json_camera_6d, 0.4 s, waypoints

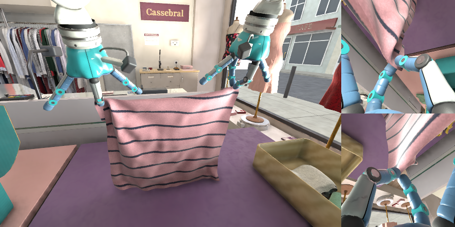R 174 -78 397, -8 76 64, -21 -64 74, 0, tips 0 -5 121, 96 0 108, 0 9 122, -96 0 108. L -163 -28 342, -8 75 65, 45 61 -65, 0, tips 0 3 120, 92 0 112, 0 -10 122, -96 0 109. Base. Head -12 22. Camera 1221, 0 -93 -38
{"right": {"position": [0.174, -0.078, 0.397], "rotation": [-0.975, 0.077, -0.209, -0.209, -0.640, 0.739], "gripper": 0.000, "thumb": [0.000, -0.005, 0.121], "index": [0.096, 0.000, 0.108], "middle": [0.000, 0.009, 0.122], "ring": [-0.096, 0.000, 0.108]}, "left": {"position": [-0.163, -0.028, 0.342], "rotation": [0.892, -0.238, 0.385, 0.446, 0.613, -0.652], "gripper": 0.000, "thumb": [0.000, 0.003, 0.120], "index": [0.092, 0.000, 0.112], "middle": [0.000, -0.010, 0.122], "ring": [-0.096, 0.000, 0.109]}, "base": [0.000, 0.000, 0.000], "head": [-0.210, 0.385]}

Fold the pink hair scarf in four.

{"right": {"position": [0.177, -0.051, 0.392], "rotation": [-0.975, 0.073, -0.210, -0.209, -0.627, 0.750], "gripper": 0.000, "thumb": [0.000, 0.002, 0.117], "index": [0.097, 0.000, 0.109], "middle": [0.000, -0.002, 0.117], "ring": [-0.097, 0.000, 0.108]}, "left": {"position": [-0.159, -0.002, 0.338], "rotation": [0.892, -0.233, 0.388, 0.445, 0.603, -0.662], "gripper": 0.000, "thumb": [0.000, -0.002, 0.117], "index": [0.094, 0.000, 0.111], "middle": [0.000, 0.000, 0.117], "ring": [-0.097, 0.000, 0.109]}, "base": [0.000, 0.000, 0.000], "head": [-0.209, 0.385]}
